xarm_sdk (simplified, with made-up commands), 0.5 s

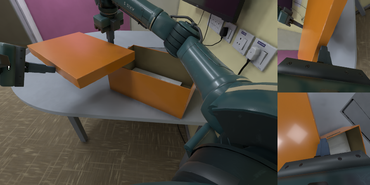R 626 -341 223, 26 -8 -96, 15 -98 12, 0. L 582 -77 206, 12 -85 -51, -23 48 -85, 0. Camera 94 -54 437, 58 -49 -65, -64 -76 0
right.set_servo_cartesian([626.4, -340.6, 222.6, 172.9, -13.9, 10.3])
right.set_gripper_position(0)
left.set_servo_cartesian([581.6, -76.8, 205.7, -121.1, -8.1, -167.2])
left.set_gripper_position(0)

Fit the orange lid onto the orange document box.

right.set_servo_cartesian([559.0, -434.7, 222.9, 173.5, -13.8, 13.3])
left.set_servo_cartesian([502.5, -185.6, 209.1, -120.0, -7.9, -165.2])
left.set_gripper_position(4)
